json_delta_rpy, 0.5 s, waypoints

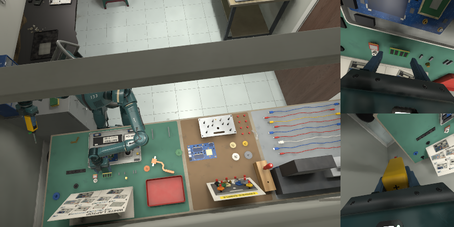R 336 -289 350, 58 -8 -81, 14 99 0, 42. L 513 132 61, 33 9 -94, -28 96 0, 76. Base. Camera 650 662 1529, -39 -10 -92, -16 99 -3

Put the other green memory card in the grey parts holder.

{"right": {"position": {"x": -0.2, "y": -0.1, "z": 1.0}, "rotation": {"roll": 0.0, "pitch": -0.1, "yaw": 0.0}, "grip": 0.29}, "left": {"position": {"x": -117.9, "y": -74.7, "z": 2.0}, "rotation": {"roll": 0.1, "pitch": 0.3, "yaw": 0.0}}, "base": {"forward": 0.0, "left": 0.1, "turn_left": 0.0}}
